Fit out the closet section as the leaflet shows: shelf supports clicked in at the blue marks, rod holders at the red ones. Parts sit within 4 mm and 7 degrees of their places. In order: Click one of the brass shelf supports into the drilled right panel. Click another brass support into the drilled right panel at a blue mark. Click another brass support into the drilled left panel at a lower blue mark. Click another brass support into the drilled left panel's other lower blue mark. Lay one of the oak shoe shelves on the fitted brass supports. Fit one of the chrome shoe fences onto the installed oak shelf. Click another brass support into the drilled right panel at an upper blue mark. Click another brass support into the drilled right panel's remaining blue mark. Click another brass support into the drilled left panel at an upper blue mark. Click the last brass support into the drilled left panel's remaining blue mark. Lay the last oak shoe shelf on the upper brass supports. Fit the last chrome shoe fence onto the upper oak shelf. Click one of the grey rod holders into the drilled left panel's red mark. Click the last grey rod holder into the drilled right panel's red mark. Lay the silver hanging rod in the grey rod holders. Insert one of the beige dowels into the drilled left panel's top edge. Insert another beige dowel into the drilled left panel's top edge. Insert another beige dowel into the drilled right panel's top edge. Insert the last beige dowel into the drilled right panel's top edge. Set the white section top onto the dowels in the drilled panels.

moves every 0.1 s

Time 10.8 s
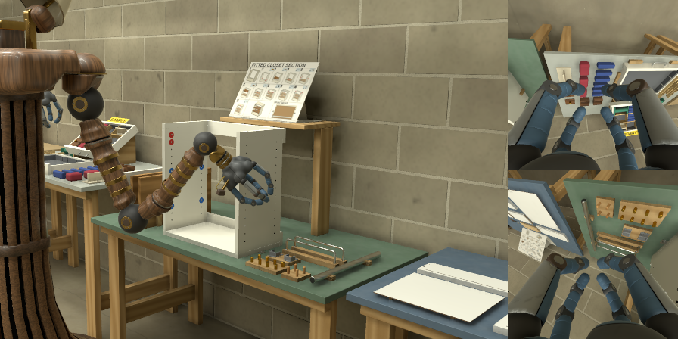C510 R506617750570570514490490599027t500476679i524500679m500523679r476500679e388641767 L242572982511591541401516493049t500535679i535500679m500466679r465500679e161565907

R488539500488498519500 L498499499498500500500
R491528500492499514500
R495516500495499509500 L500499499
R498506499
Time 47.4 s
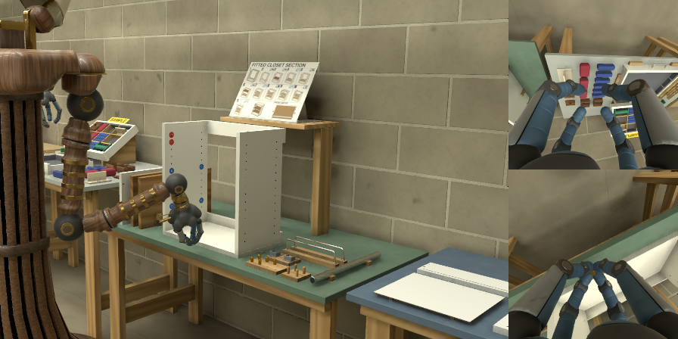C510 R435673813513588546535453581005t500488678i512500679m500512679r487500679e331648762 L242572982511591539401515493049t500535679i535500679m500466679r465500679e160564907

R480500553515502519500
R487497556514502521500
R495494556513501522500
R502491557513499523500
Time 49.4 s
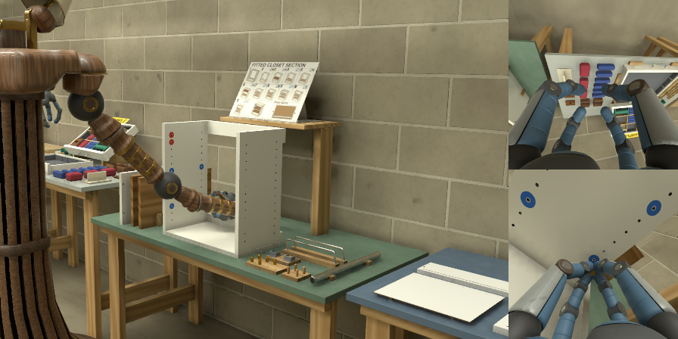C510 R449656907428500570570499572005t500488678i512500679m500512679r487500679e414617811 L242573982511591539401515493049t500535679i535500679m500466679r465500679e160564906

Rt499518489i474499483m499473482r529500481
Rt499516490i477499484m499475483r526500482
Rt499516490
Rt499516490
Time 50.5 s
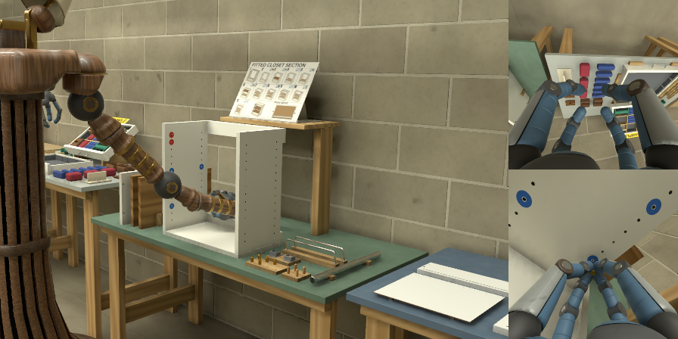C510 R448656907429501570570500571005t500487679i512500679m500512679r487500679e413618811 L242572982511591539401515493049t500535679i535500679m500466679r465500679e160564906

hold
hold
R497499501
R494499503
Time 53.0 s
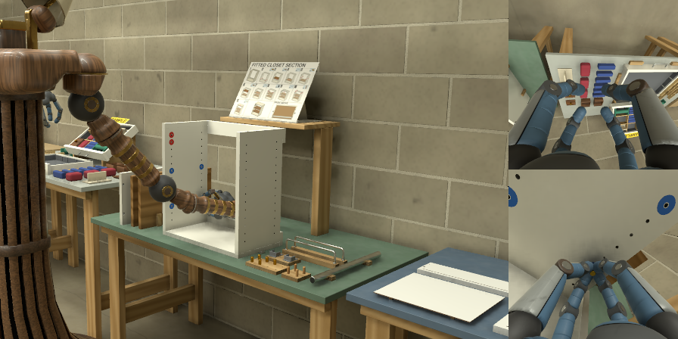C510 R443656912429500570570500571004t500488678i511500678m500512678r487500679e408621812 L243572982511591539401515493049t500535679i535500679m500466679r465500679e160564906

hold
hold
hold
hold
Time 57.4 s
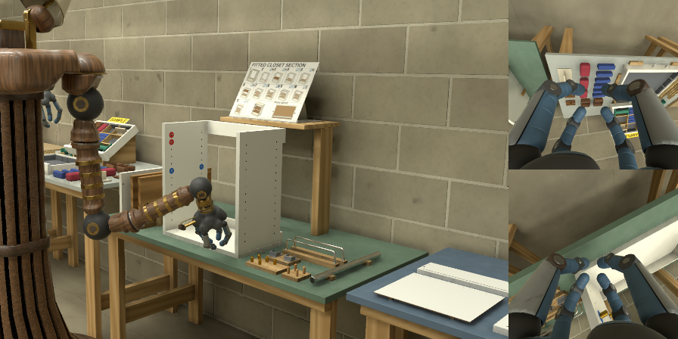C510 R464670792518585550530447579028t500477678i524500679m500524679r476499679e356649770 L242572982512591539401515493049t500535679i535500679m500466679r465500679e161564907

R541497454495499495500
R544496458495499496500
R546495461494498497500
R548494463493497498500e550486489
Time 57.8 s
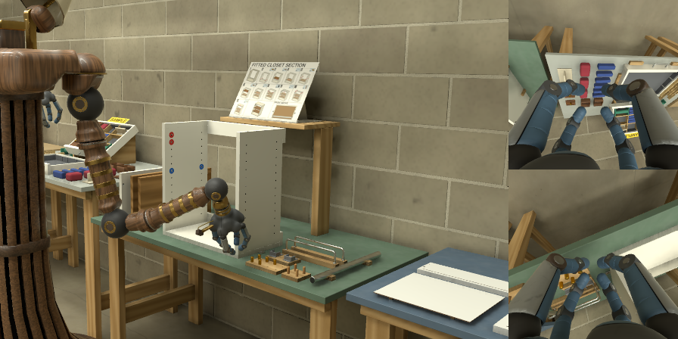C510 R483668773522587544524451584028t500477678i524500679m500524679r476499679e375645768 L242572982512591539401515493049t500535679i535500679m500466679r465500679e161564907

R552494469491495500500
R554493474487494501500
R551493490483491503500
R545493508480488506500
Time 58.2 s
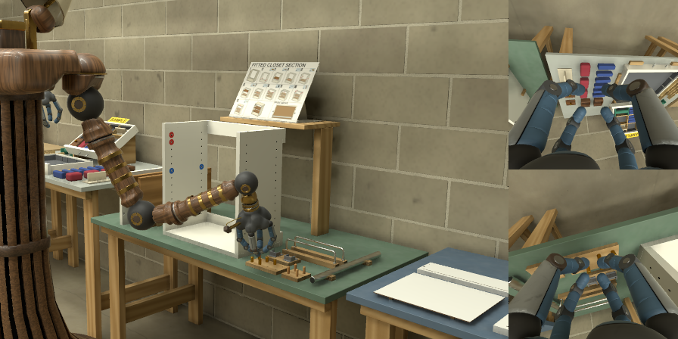C510 R506666762515594530515467593028t500477678i524500679m500524679r476499679e400635763 L242572982512591539401515493049t500535679i535500679m500466679r465500679e161564907

R536494521478488508500
R528496527479488508500
R518502523484491505500
R510508513490495502500
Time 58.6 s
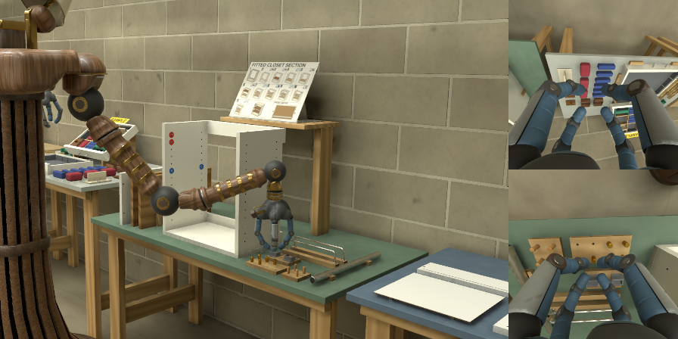C510 R519665770501600504501496600028t500477678i524500679m500524679r476499679e418623767 L243572982511591539401515493049t500535679i535500679m500466679r465500679e161564907

R503508505496498501500
R501503502
R500501501500500499500
hold
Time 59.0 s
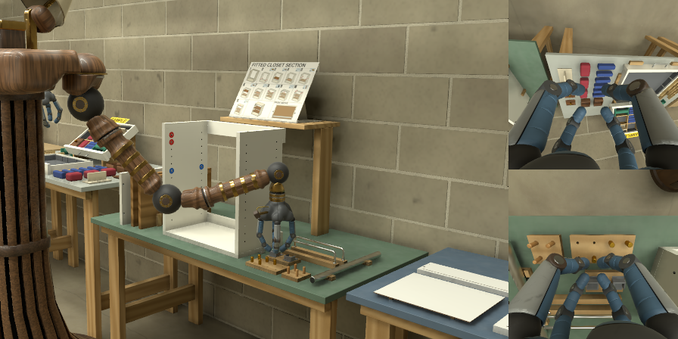C510 R520668772500600500499500600028t500477678i524500679m500524679r476499679e419622768 L242572982511591539401515493049t500535679i535500679m500466679r465500679e160564907

hold
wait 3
R500500499
hold
hold
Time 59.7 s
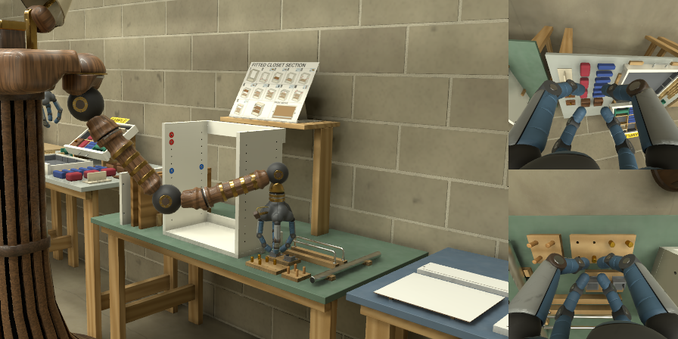C510 R520668772500600500499500600028t500477678i524500679m500524679r476499679e419623768 L242572982511591539401515493049t500535679i535500679m500466679r465500679e161564907

R500507500
R499514500
R498518500
R499518500
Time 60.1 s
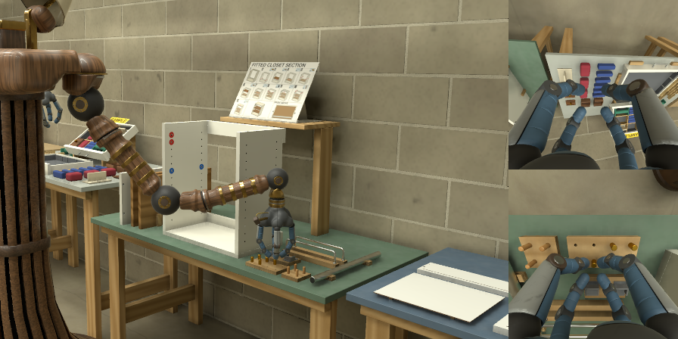C510 R520674772500600500499500600028t500477678i524500679m500524679r476499679e418623768 L242572982511591539401515493049t500535679i535500679m500466679r465500679e161564907

R499517500
R499514499
R499508499
hold
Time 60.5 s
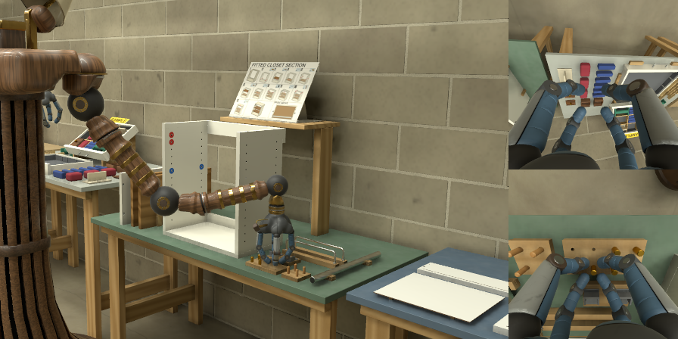C510 R519680772500600500499500600028t500477678i524500679m500524679r476499679e417624768 L242572982511591539401515493049t500535679i535500679m500466679r465500679e161564907

hold
Rt500502500i497500500m500497500r503501500
Rt500504500i495500500m500494500r505501500
Rt500504500i495500500
Rt500504501i494500500m500494500r505500500
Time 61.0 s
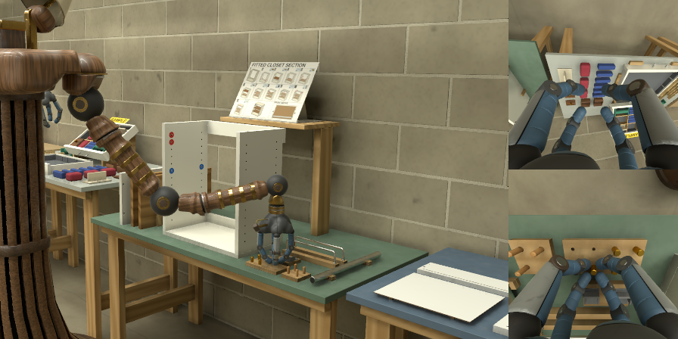C510 R519679772500600500499500600020t500480679i520500679m500520679r480500679e416624768 L242572982511591539401515493049t500535679i535500679m500466679r465500679e161564907

Rt500504501i494500500m500494500r505500500
Rt500505500i494500500m500494500r505500500
Rt500506499i494500499m500493499r506500499
Rt500506499i494500499m500493499r506500499
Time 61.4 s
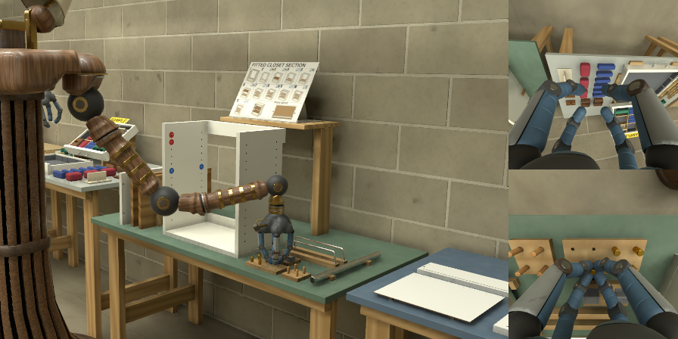C510 R519679772500600500499500600008t500486679i514500680m500514680r486500679e416624768 L242572982511591539401515493049t500535679i535500679m500466679r465500679e161564907

Rt500501500i498500499m500497499r501500500
Rt500509494i485500491m500485490r513500492
Rt500518488i473500481m500472480r525500482
Rt500524483i466501474m500465473r533500475
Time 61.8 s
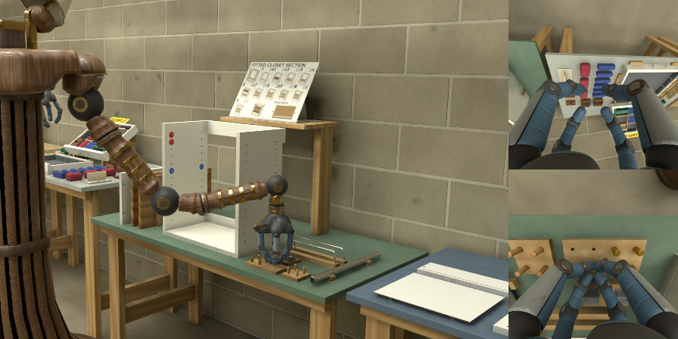C510 R519680772500600500499500600005t500487678i512500679m500512679r488500678e416624768 L242572982511591539401515493049t500535679i535500679m500466679r465500679e161564907

Rt500523484
Rt500522485i467500476r531500477
hold
hold
R500491499
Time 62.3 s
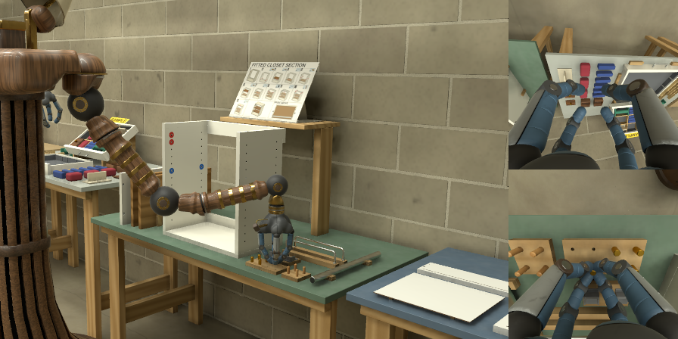C510 R519679772500600500499500600005t500488678i512500678m500512679r488500678e416624768 L242572982511591539401515493049t500535679i535500679m500466679r465500679e161564907

R500482499
R499477499
R496477498501500500500
R482481490506502496500
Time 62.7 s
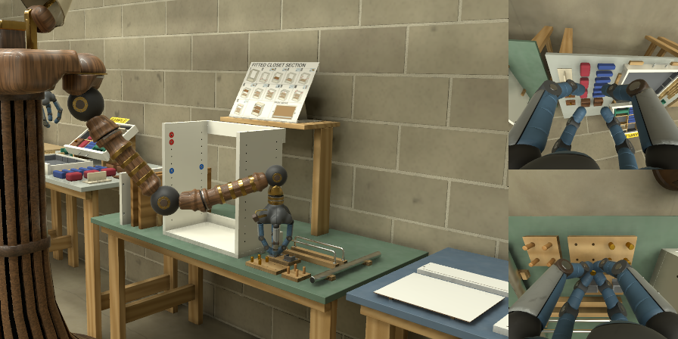C510 R518669771502600502499498600005t500488678i512500678m500512679r488500678e417624768 L242572982511591539401515493049t500535679i535500679m500466679r465500679e161564907

R468487481510505491500
R457492477513507489500
R452496480515507489500
R450501488516508491500
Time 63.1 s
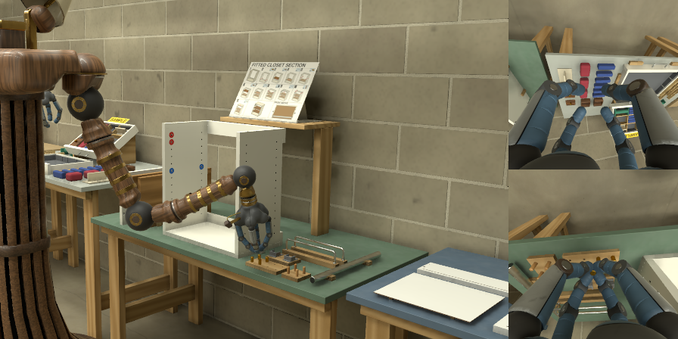C510 R499666764520596520508478597005t500488678i512500678m500512679r488500678e395638765 L242572982511591539401515493049t500535679i535500679m500466679r465500679e161564907

R448504506517508496500
R448506523516508501500
R453508536515507505500
R459509544514506508500
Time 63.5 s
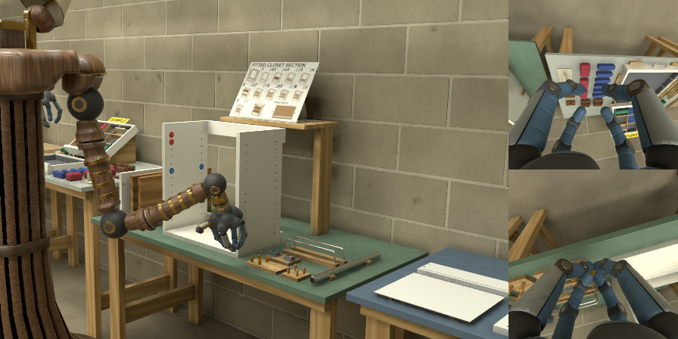C510 R478668777523589539519457588005t500488678i512500678m500512679r488500678e371647768 L242572982511591539401515493049t500535679i535500679m500466679r465500679e161564907

R464509547513505511500
R467508549512504512500
R468507550512504513500
R469507552511504514500
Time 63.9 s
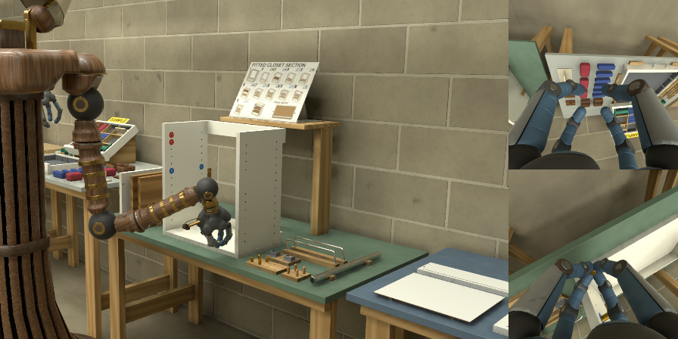C510 R463671800511585552534447578005t500488678i512500678m500512679r488500678e360649770 L242572982511591539401515493049t500535679i535500679m500466679r465500679e161564907

R471504553510503515500
R472502554510502516500
R473500554510501517500
R475498554509500517500
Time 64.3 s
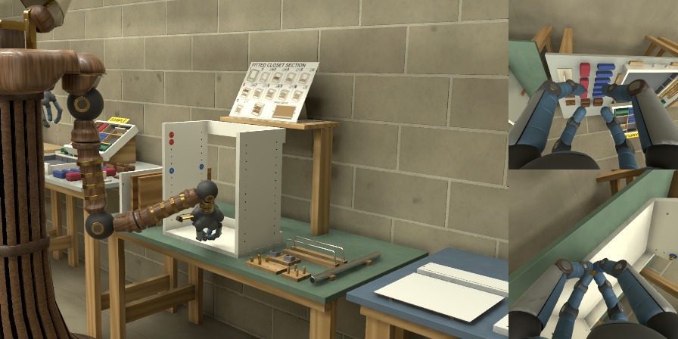C510 R450671825493577563550448569005t500488678i512500678m500512679r488500678e356649772 L242573982511591539401515493049t500535679i535500679m500466679r465500679e161564907

R476496555508500518500
R477493556508499520500
R479491556507498521500
R481489556506497522500
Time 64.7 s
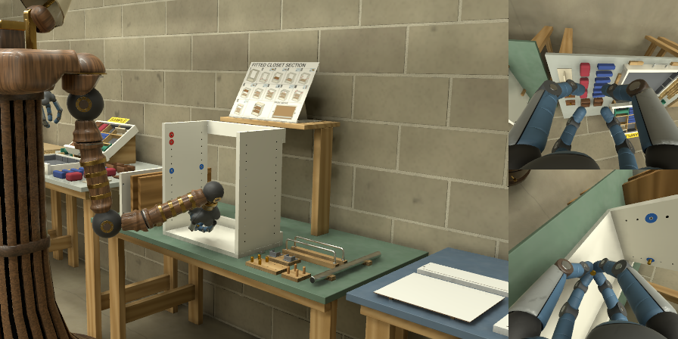C510 R440668850471565570563458565005t500488678i512500678m500512679r488500678e362648775 L242572982511591539401515493049t500535679i535500679m500466679r465500679e161564907

R482487556507497523500
R481486554507496524500
R480486551507495525500e527493511
R480487544507496526500
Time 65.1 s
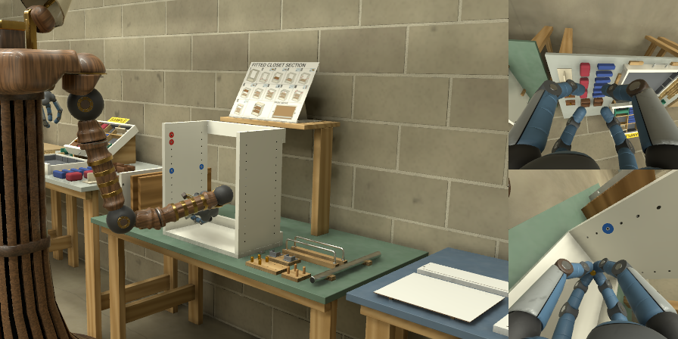C510 R431661874446543572571477567005t500488678i512500678m500512679r488500678e374646780 L242573982511591539401515493049t500535679i535500679m500466679r465500679e161564907

R481490529508496527500
R481492511509495526500
R483495491509496525500i467501476m501466474
R484498482508496521500
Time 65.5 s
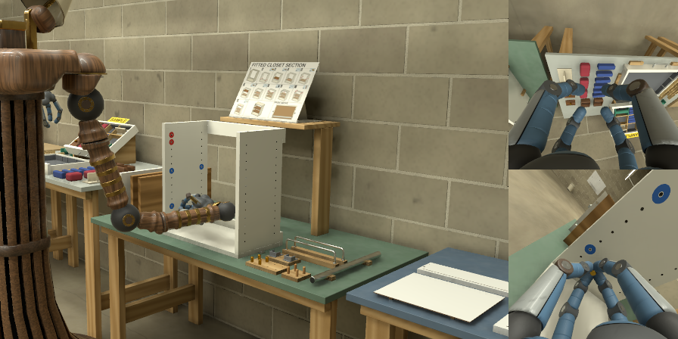C510 R423657878431514571571494570005t500488678i512500678m500512679r488500678e377644782 L242573982511591539401515493049t500535679i535500679m500466679r465500679e161564907

R485499489505497514500
R488499498502499507500
R492500501501499503500
hold
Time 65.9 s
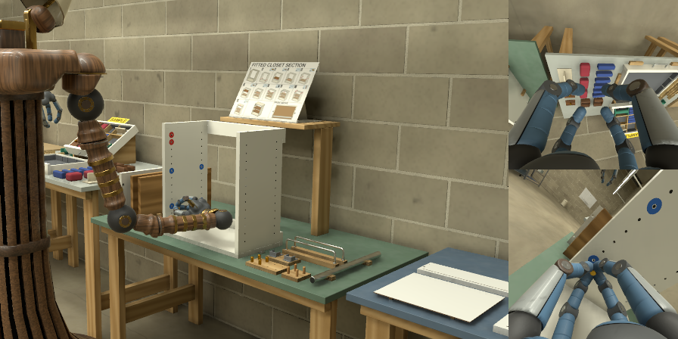C510 R417656876428500570570500572005t500488678i512500678m500512679r488500678e374645782 L242573982511591539401515493049t500535679i535500679m500466679r465500679e161564907

hold
hold
hold
hold
R497499502
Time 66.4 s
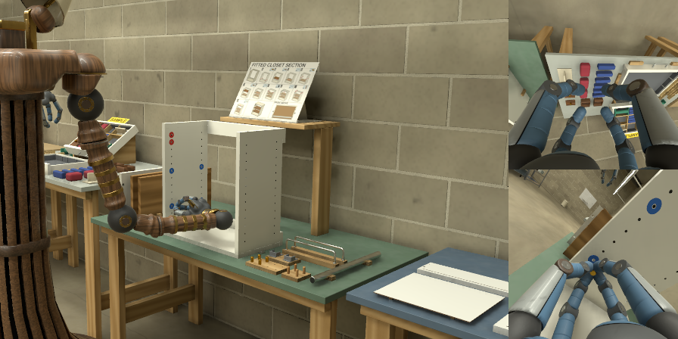C510 R418656875428500570570500572005t500488678i512500678m500512679r488500678e375645782 L242572982511591539401515493049t500535679i535500679m500466679r465500679e161564907

R494499505
R493499506
R493499505
R496499502501500500500
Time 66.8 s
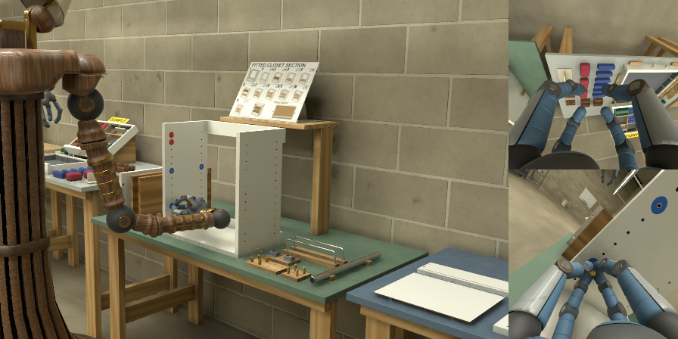C510 R415656878428500570570500572005t500488678i512500678m500512679r488500678e373646782 L242573982511591539401515493049t500535679i535500679m500466679r465500679e161564907

hold
hold
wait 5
R500499499
R498499501
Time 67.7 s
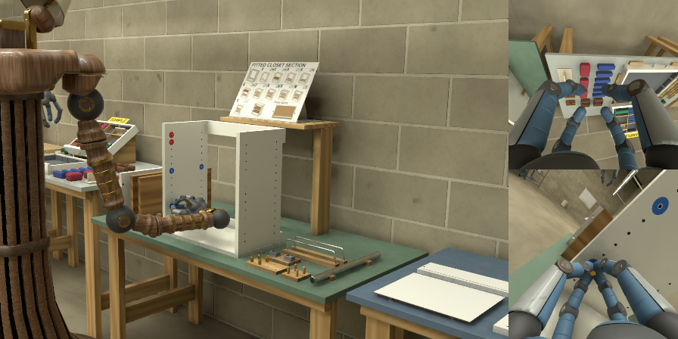C510 R414656879428500570570500572005t500488678i512500678m500512679r488500678e373646782 L242572982511591539401515493049t500535679i535500679m500466679r465500679e161564907

R496500502
R496500503
R497499503
R497499502
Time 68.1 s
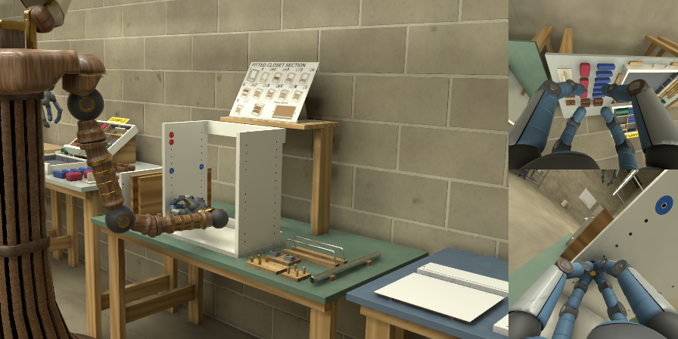C510 R413656880428500570570500572005t500488678i512500678m500512679r488500678e372646782 L242572982511591539401515493049t500535679i535500679m500466679r465500679e161564907

R496500502
R496499502
R495499503
R494500505
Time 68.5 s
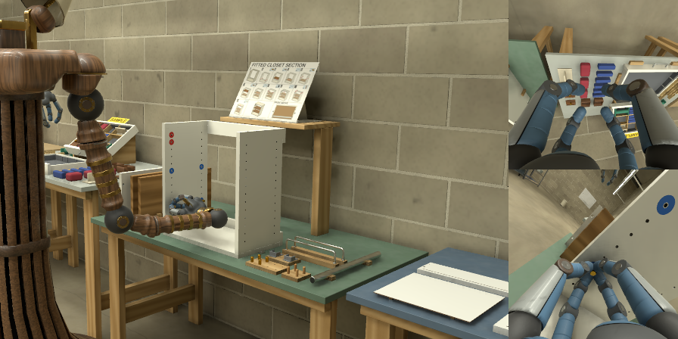C510 R412656881429500570570500571005t500488678i512500678m500512679r488500678e371646782 L243572982511591539401515493049t500535679i535500679m500466679r465500679e161564907

R492500506500500500500
R491499507
R490499508
R500499500500500500500 B500500500
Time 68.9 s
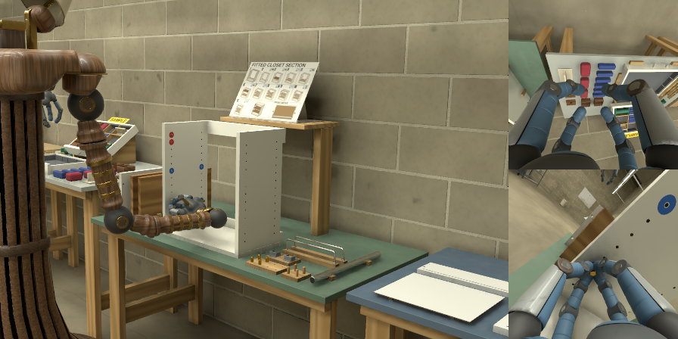C510 R412656881429500570570500571004t500487678i512499678m500511678r488500677e371646782 L243572982511591539401515493049t500535679i535500679m500466679r465500679e161564907

R500499499
R499499500
hold
hold
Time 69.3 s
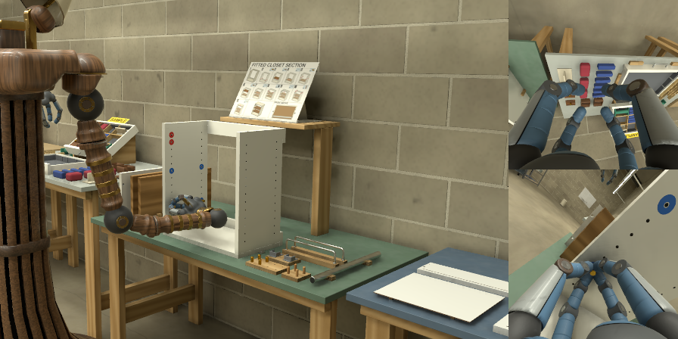C510 R412656881429500570570500571005t500487678i512499678m500512678r488500678e371646782 L242573982512591539401515493049t500535679i535500679m500466679r465500679e161564907

hold
R500500499
R501500498
R502499497t500520487i470501478m500469478r528500480
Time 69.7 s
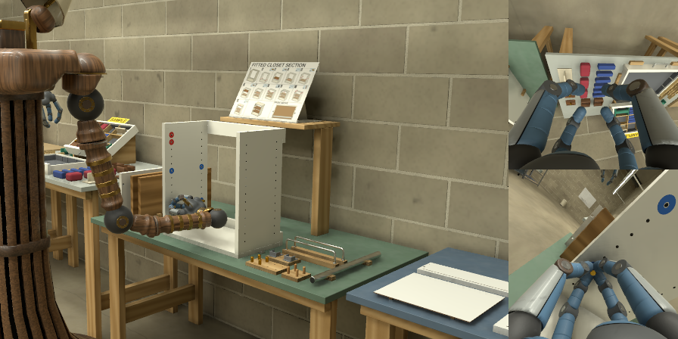C510 R412656881429500570570500571005t500487678i512499678m500512679r488500678e371646782 L242573982512591539401515493049t500535679i535500679m500466679r465500679e161564907

R503499496t500519488i471501480m500471480r527500482
Rt500521486i468501477m500468476r530500478
Rt500522485i467500475m500466474r532500476
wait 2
R502500498t500512493i482500489m500482489r517500490
R501500498t500500501i499500500m500499500r501500500
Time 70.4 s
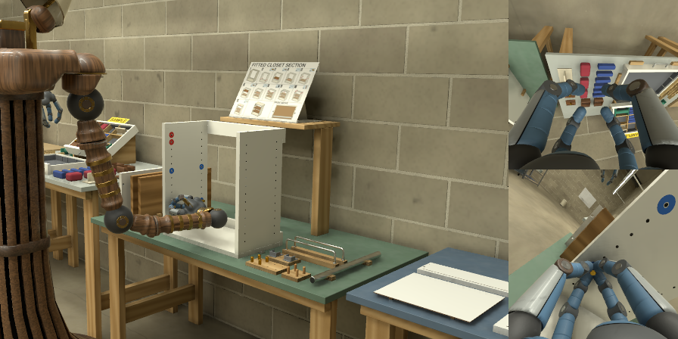C510 R412656881429500570570500571006t500487678i513499679m500512679r487500678e371646782 L242572982512591539401515493049t500535679i535500679m500466679r465500679e161564907

Rt500499500i501500500m500501500r499500500
Rt500499499i501500499m500501499r499500499
R504499495t500499499i501500499m500501499r499500499
R508498492t500498499i502500499m500502499r498500499
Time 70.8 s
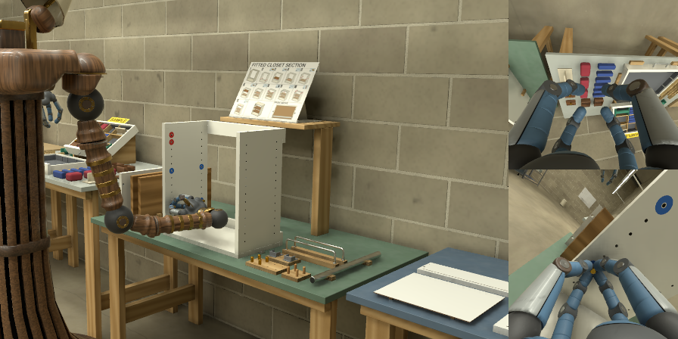C510 R413656879429500570570500571011t500484678i515499679m500515679r485500678e372646782 L243573982512591539401515493049t500535679i535500679m500466679r465500679e161564907

R514492490499500498500t500491500i509500500m500510500r491500500
R520483491498501495500t500492500
R524467498495504490500m500507500
R526453505492506486500r497500501
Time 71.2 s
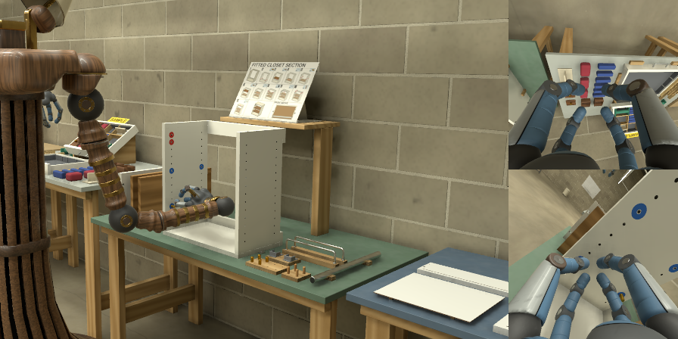C510 R423646878433512573573496568027t500476678i523499679m500523679r477500678e376645782 L243572982512591539401515493049t500535679i535500679m500466679r465500679e161564907

R526445508492506485500
R526443508493506484500t500500501i500501500
R523443501495507485500
R518444490498509486500
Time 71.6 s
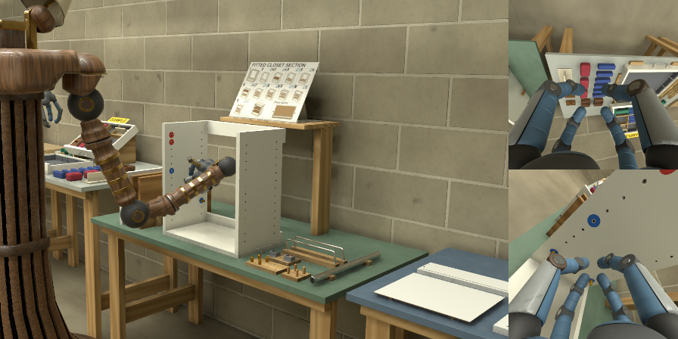C510 R433624880444533576577487562028t500476679i524500679m500524679r476500679e386641785 L242573982512591539401515493049t500535679i535500679m500466679r465500679e161564907

R507453471505509490500
R496464454511508495500
R488477445516507499500
R483488442518505502500
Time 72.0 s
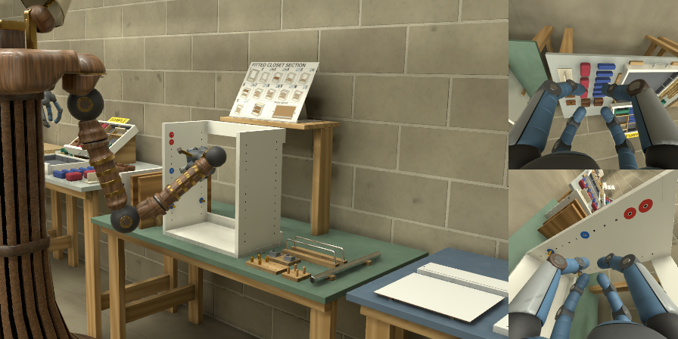C510 R432607860460525588583470546028t500476679i524500679m500524679r476500679e378644779 L242572982512591539401515493049t500535679i535500679m500466679r465500679e161564907

R480496443518503504500
R481500448518502504500
R485502459514501503500
R489503471510500503500
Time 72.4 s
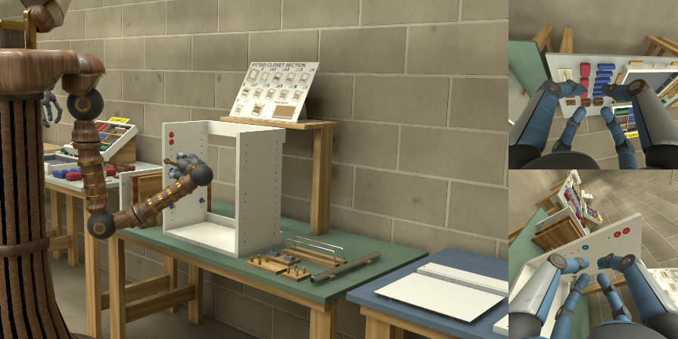C510 R424605841464504593586464535028t500476679i524500679m500524679r476500679e358649772 L242572982512591539401515493049t500535679i535500679m500466679r465500679e161564907

R494503484506499502500
R498502494
R500501498501499501500
R500500498
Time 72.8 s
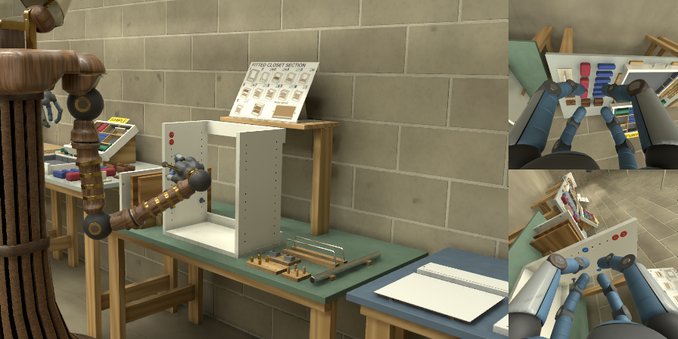C510 R423606838463500593587464534028t500476679i524500679m500524679r476500679e355649771 L243573982512591539401515493049t500535679i535500679m500466679r465500679e161564907

hold
hold
hold
B500494496
B499484489
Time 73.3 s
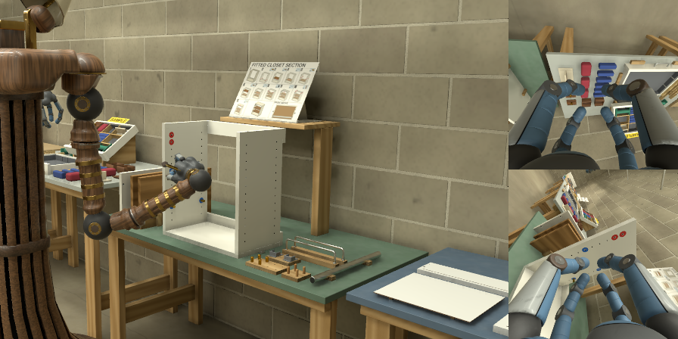C510 R423606837464500593587464534028t500476679i524500679m500524679r476500679e355649770 L243573982512591539401516494049t500535679i535500679m500466679r465500679e162564907

B497473482
B496463475
B495454469
B495447465
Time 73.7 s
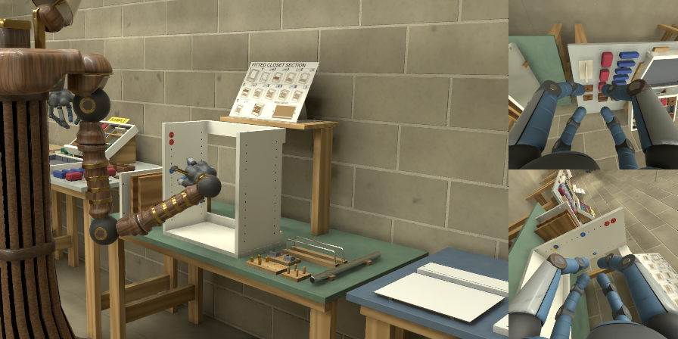C510 R441606811472500596590464526028t500476679i524500679m500524679r476500679e365649754 L275572971515591538401515503049t500535679i535500679m500466679r465500679e183564905

B494441461
B493438458
B493437457
B493437457
